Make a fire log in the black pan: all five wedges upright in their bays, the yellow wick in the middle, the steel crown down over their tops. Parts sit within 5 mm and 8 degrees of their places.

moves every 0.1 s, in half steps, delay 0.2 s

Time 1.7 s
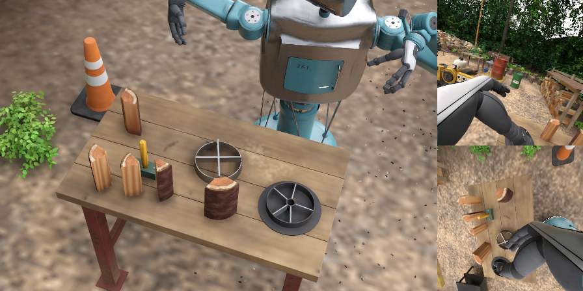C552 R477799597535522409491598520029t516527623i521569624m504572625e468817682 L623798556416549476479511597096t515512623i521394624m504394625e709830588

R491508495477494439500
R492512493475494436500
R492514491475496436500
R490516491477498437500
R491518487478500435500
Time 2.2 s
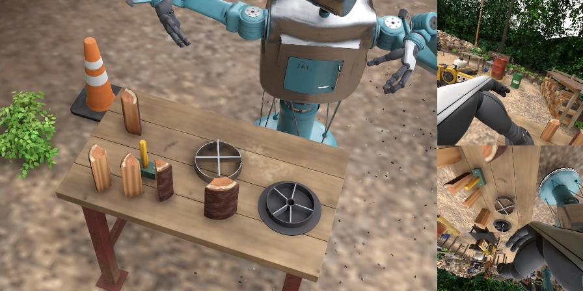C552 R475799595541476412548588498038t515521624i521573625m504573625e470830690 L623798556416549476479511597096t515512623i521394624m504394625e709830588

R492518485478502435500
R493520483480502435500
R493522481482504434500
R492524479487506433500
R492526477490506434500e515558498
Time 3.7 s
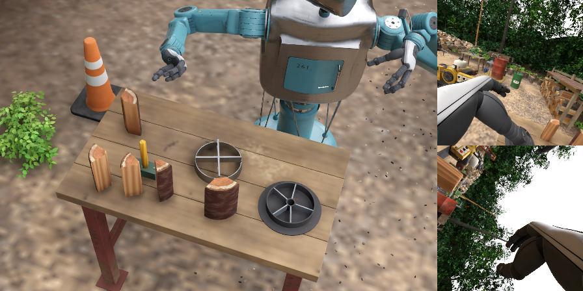C552 R460824571443496418571447453038t515520624i521573625m504573625e477859690 L623798556416549476478511597096t515512623i521394624m504394625e709830588

R469552443559512463500
R470554441558512465500
R470556439558512465500
R468556438559510463500
R471554443553508462500
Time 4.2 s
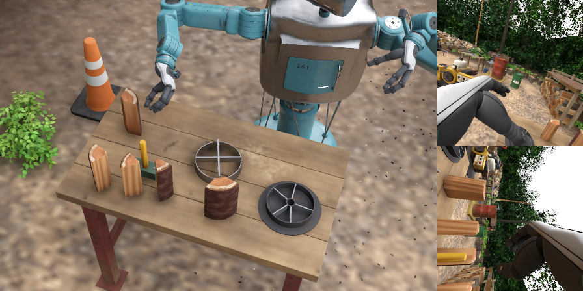C552 R452841556444557439547461421038t515520624i521573625m504573625e464838673 L623798556416549476478511597096t515512623i521394624m504394625e709830588

R474550448546506464500
R479540460536504469500
R484528470524502476500
R491516483513500485500
hold
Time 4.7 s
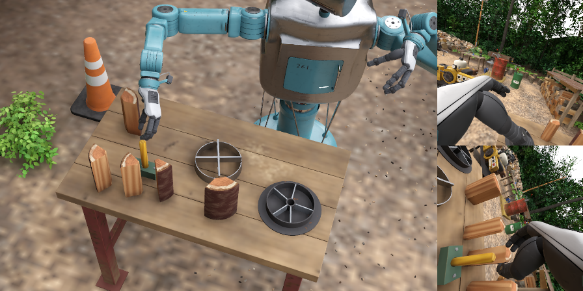C552 R447854544465589470535483408038t515520624i521573625m504573625e460829649 L623798556416549476478511597096t515512623i521394624m504394625e709830588

hold
hold
hold
R499512502500502500500
R499528504
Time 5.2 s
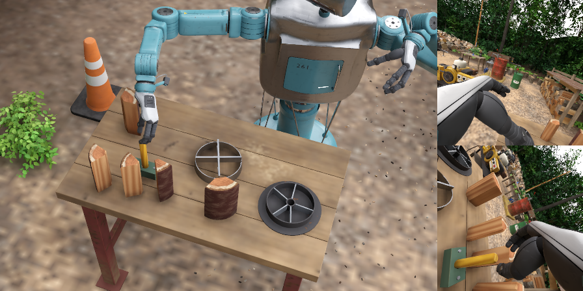C552 R447855543467590472535484408038t515520624i521573625m504573625e461829648 L623798556416549476479511597096t515512623i521394624m504394625e709830588

R497544503
R500550500t500502500i500498500m500497500
R500544500t500508500i500492500m500492500
R500530500t500511500i500489500m500488500
R500514500t500511500i500488500m500488500
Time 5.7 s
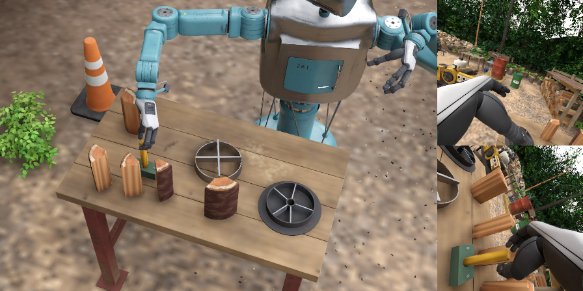C552 R446866544467590473534484407033t515522624i521571625m504571625e460830649 L623798556416549476479511597096t515512623i521394624m504394625e709830588

Rt500508500i500495500m500495500
R500502500t500498500i500499500
Rt500503499i500498499
Rt501507497i500495498m500497498
Rt501511497i499493498
R500496500m500497498
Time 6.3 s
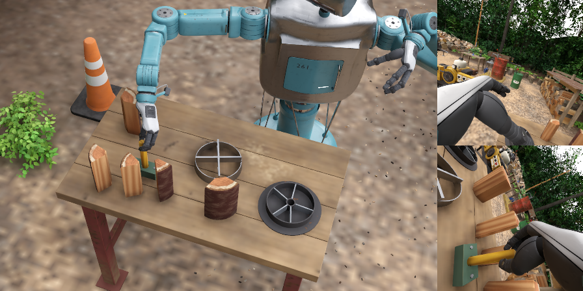C552 R446868544467590473534484407018t515530624i521562625m504562626e460830650 L623798556416549476479511597096t515512623i521394624m504394625e709830588

R500474500500498500500t501510497i499493498m500496499
R502446501500496500500
R511422497500492500500
R528414492500486500500
R562442481500486500500
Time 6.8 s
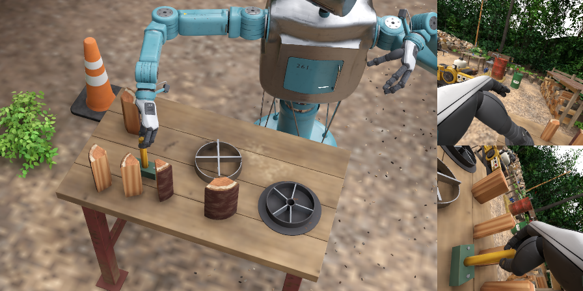C552 R447860544468590472536484408015t515531624i521562625m504561625e460829648 L623798556416549476479511597096t515512623i521394624m504394625e709830588

R592478473500486500500
R606496467499486502500
R608500468500486500500
R605502469500486500500e505486464
R605502469500484500500e508482459
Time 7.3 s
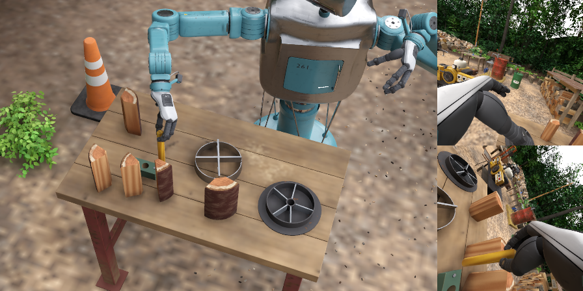C552 R468850538471590468548485414015t516531624i521562625m504561625e461827640 L623798556416549476478511597096t515512623i521394624m504394625e709830588

R608502468500484500500e512484453
R608504468501486498500e514486448
R606502467499486498500
R606502467498486499500
R607500470500486500500
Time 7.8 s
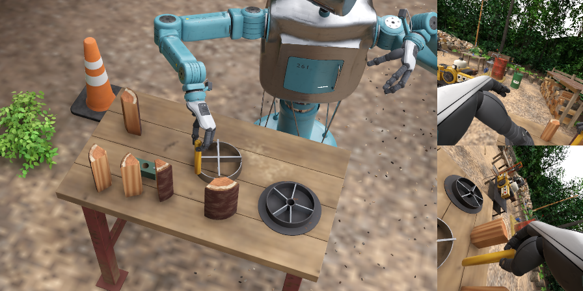C552 R497851529476590465559485421015t516531624i521562625m504561625e465823627 L623798556416549476479511597096t515512623i521394624m504394625e708831588

R607502470500486500500
R605502469500484500500e539484434
R606502467500484500500e542484437
R606500467498486499500e549486435
R605502469498486499500t500510498i500492498e553492436
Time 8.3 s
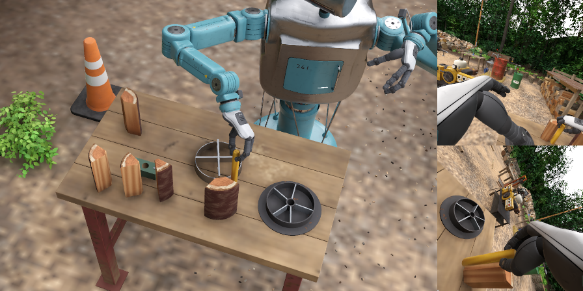C552 R526851521481590462570485430015t516531624i521562625m504561625e475819609 L623798556416549476478511597096t515512623i521394624m504394625e708830588

R605504469500486500500e558492438
R605504469501486498500e564492440
R597508471501486498500
R583514475498488499500
R558520482498492499500
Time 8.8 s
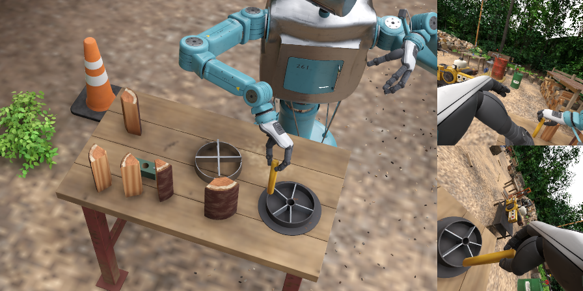C552 R555852512486590460578485439015t515531624i521561625m504561625e491817593 L623798556416549476478511597096t515512623i521394624m504394625e708830588

R534522489
R516514496500498500500
hold
hold
hold
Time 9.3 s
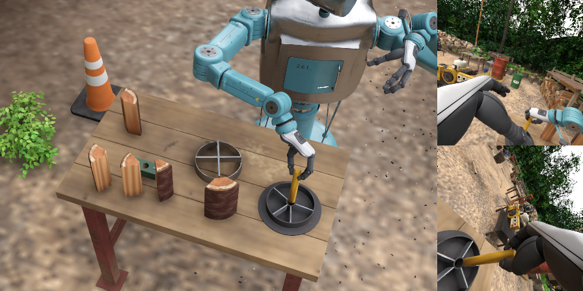C552 R567856509488590459581485444015t515531624i521561625m504561625e498819588 L623798556416549476479511597096t515512623i521394624m504394625e708830588

hold
R500506500504500501500
R502514501506500502500
R502518501506500502500
R500518500
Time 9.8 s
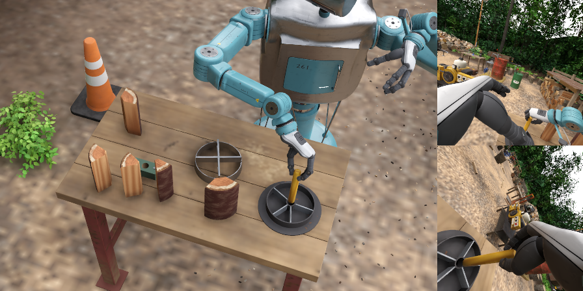C552 R567858509488591461581486443015t515531624i521561625m504561625e498819588 L623798556416549476479511597096t515512623i521394624m504394625e708830588

R500520500
R500526500
R500532500
R500532500
R500524500e501508498
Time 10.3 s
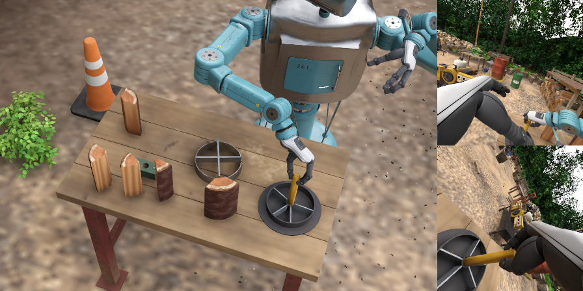C552 R567864509487592462581488443015t515531624i521561625m504561625e498822587 L623798556416549476478511597096t515512623i521394624m504394625e708830588

R500516500e500502500
R500508500
hold
hold
Rt500508498i500495498m500498499
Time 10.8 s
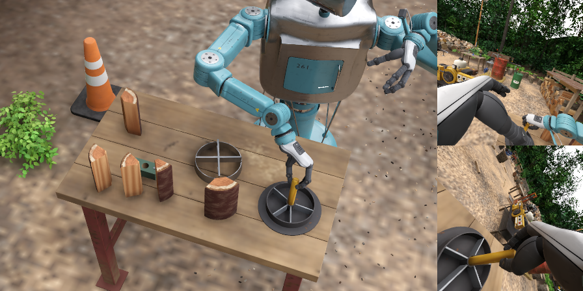C552 R567868509488592462581487443015t515531624i521561625m504561625e498824587 L623798556416549476479511597096t515512623i521394624m504394625e709830588

R500500500t500503500i500498500m500499500
Rt500499500i500501500m500501500
Rt500499500i500501500m500501500
Rt500498500i500502500m500502500
Rt500498500i500503500m500503500
Rt501494500i500506500m500507500
Ri500507500m500507500
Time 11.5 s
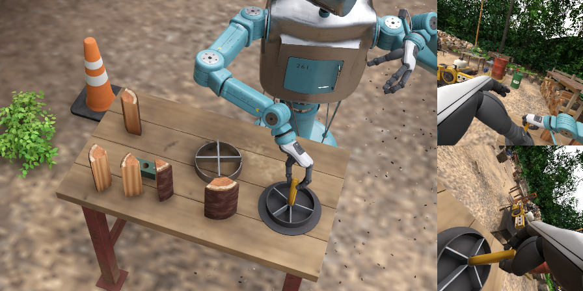C552 R567868509487592462581488443020t514528625i521564626m504563625e498823587 L623798556416549476478511597096t515512623i521394624m504394625e709830588

R500484500500502500500i500505500
R500458500500504500500t500501500i499500500m501500500
R484438497501514502500t500497500i500504500m501504500
R456430493505528506500t500491500i500509500m500509500
R428442491507538506500t500485500i500515500m500515500e491456516
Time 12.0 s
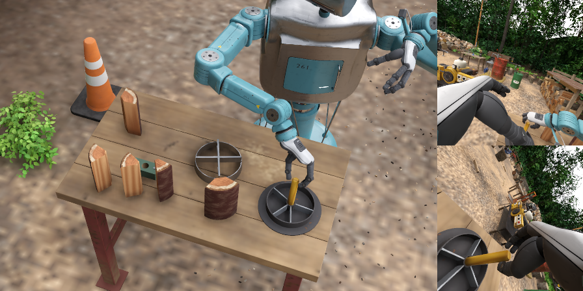C552 R565861509485592463579488439031t515524625i521570626m504570625e499820587 L623798556416549476479511597096t515512623i521394624m504394625e709830588

R405462488507542506500t500485500i500514500m500515500e484468518
R395478487507542506500e480482519
R393486487507540506500e483486516
R393490487506540508500e488486513
R393494487505540510500e493488508
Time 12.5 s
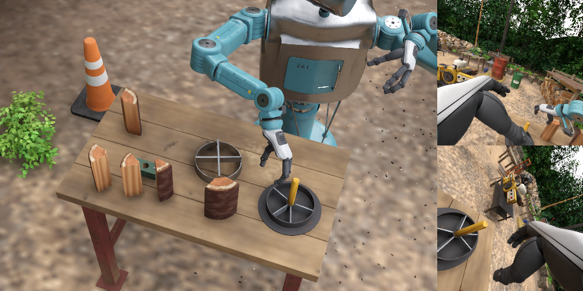C552 R540851506469592477552496414065t515507625i521587626m504587625e495812592 L623798556416549476479511597096t515512623i521394624m504394625e709830588

R398500486505538512500
R408506487505534510500
R426510488504528507500
R448510493504520507500
R472508496503512505500
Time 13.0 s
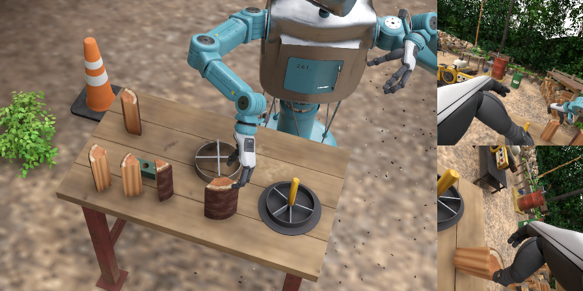C552 R514851503457590494521504402066t515506625i521587626m504588625e494811592 L623798556416549476478511597096t515512623i521394624m504394625e708830588

R490504499
hold
hold
R501502498
R502518499
R502536499
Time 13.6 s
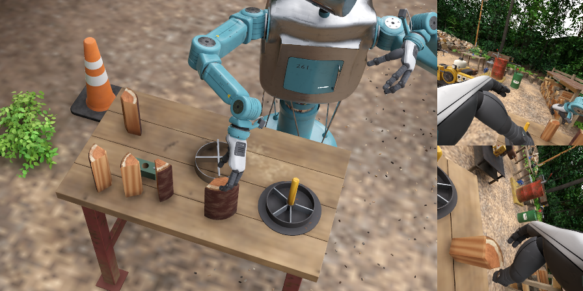C552 R510852503455589498515505401066t515506625i521587626m504588625e495812592 L623798556416549476479511597096t515512623i521394624m504394625e708830588

R501546498
R500544500t500503500i500498500m500497500
R500536500t500508500i500492500m500492500e498506499
R500524500t500512500i500489500m500488500e501502498
R500512500t500505500i500498500m500499500
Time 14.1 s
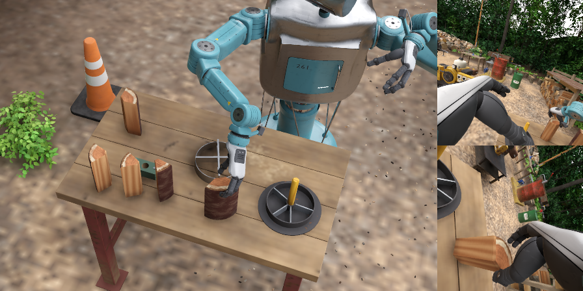C552 R511862502455589498516505401064t515507625i521586626m504586625e494816591 L623798556416549476479511597096t515512623i521394624m504394625e708830588

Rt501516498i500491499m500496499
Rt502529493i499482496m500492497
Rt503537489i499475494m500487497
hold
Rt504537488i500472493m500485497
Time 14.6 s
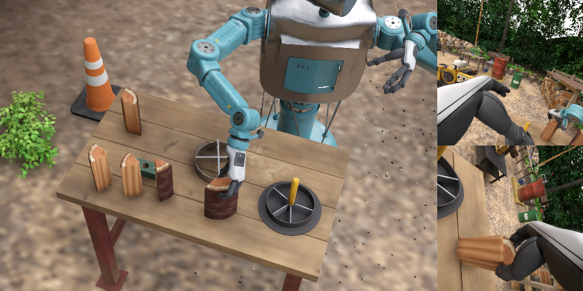C552 R511864502455589498516505401047t515517624i521579625m504580625e494816591 L623798556416549476479511597096t515512623i521394624m504394625e709830588

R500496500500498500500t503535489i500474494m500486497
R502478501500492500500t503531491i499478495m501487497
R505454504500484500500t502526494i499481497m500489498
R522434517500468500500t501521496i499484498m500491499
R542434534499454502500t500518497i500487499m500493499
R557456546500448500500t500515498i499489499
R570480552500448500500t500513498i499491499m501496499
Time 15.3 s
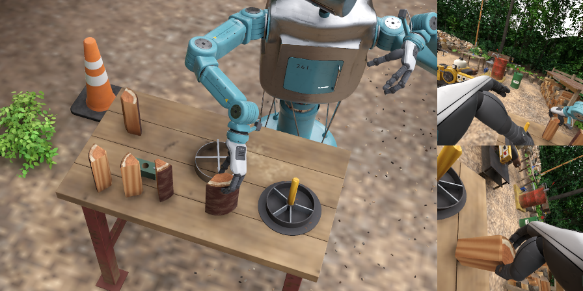C552 R514855505455589490533506406047t516516625i521579626m504579625e489813595 L623798556416549476479511597096t515512623i521394624m504394625e709830588

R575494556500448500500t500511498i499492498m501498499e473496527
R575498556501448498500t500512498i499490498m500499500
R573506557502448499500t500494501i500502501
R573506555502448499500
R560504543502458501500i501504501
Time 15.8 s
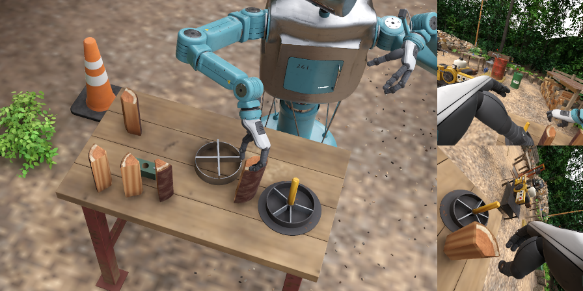C552 R533850518466589469574505432031t516527623i521571624m504575625e483813602 L623798556416549476479511597096t515512623i521394624m504394625e709830588

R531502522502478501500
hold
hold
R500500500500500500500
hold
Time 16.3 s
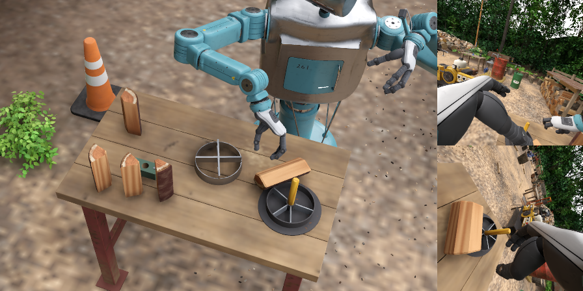C552 R543850525474589462588506452041t515518624i521575625m504575625e482814602 L623798556416549476479511597096t515512623i521394624m504394625e708830588

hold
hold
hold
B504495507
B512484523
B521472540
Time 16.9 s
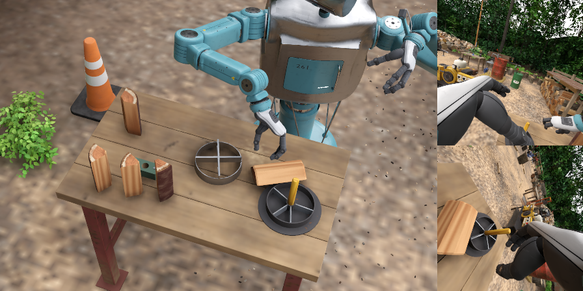C552 R543850525474589462588506453042t515518624i521575625m504575625e482814601 L623798556416549476478511597096t515512623i521394624m504394625e708830588

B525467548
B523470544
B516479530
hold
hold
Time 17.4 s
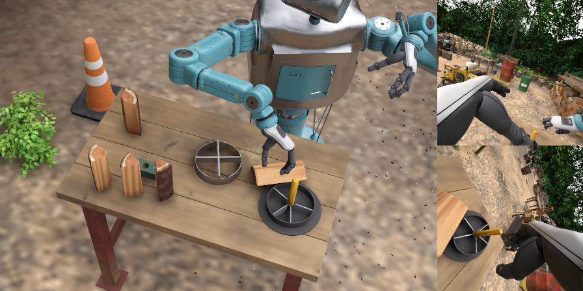C552 R550851508480589459594506466042t515518624i521575625m504575625e479814573 L625798550421549464464511593096t515512623i521394624m504394625e705830595

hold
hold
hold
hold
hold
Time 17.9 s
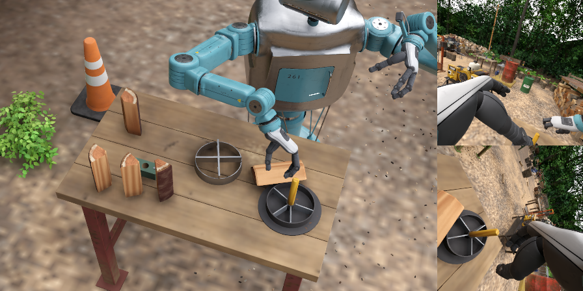C552 R551850507480589458594506467042t515518624i521575625m504575625e479814574 L626798550421549463464511593096t515512623i521394624m504394625e705830595

R521502519498514501500t500497500i500504500m500504500
R549506540497530503500t500491500i500509500m500509500
R574512560496544505500t500486500i500514500m500514500
R589520573494554507500t500483500i500517500m500517500
R594532576493558508500t500485500i500515500m500515500
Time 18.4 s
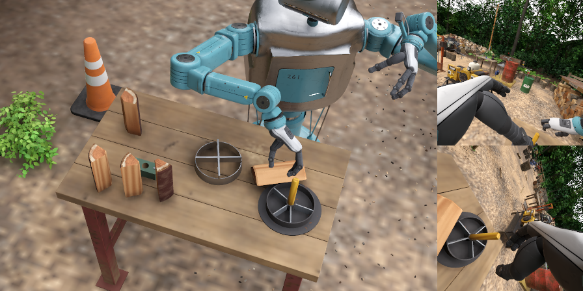C552 R557851513472588461588507453052t515514625i521581625m504581625e486810570 L626798550421549463464511593096t515512623i521394624m504394625e705830595

R593546574493560510500t500490500e658470456
R586562568493560515500e675486467
R578572559493558517500
R565578549494554519500
R549576538496546520500e628574497
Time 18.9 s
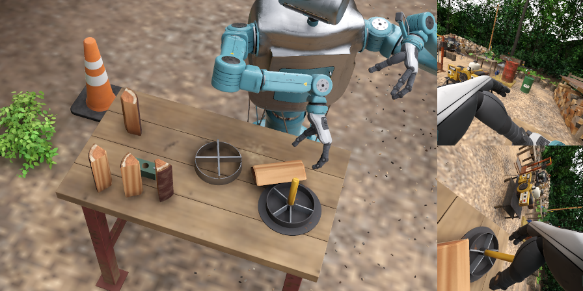C552 R580863533446581477550510414087t515496625i522598626m504598625e527805560 L626798550421549463463511592096t515512623i521394624m504394625e705830595

R534562527500534515500e586582499
R520544516499524510500e552568501
R510522507498512506500e527538502
R503508503
hold
